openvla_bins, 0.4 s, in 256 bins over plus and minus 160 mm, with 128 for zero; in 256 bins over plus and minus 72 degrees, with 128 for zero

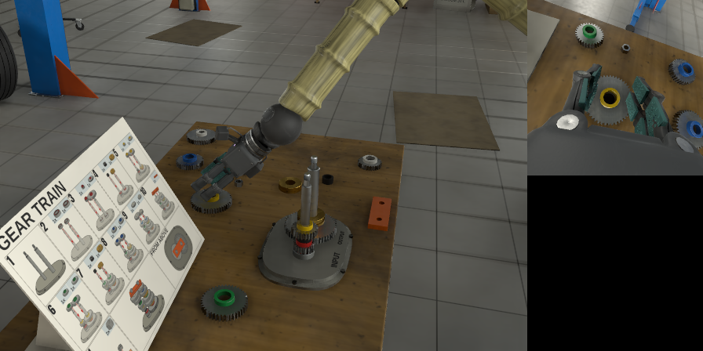R -125 15 1290, -70 53 48, 25 -46 86, 54. Base. Camera 688, 1 -88 -48

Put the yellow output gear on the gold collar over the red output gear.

128 134 131 128 128 128 122 128 128 128
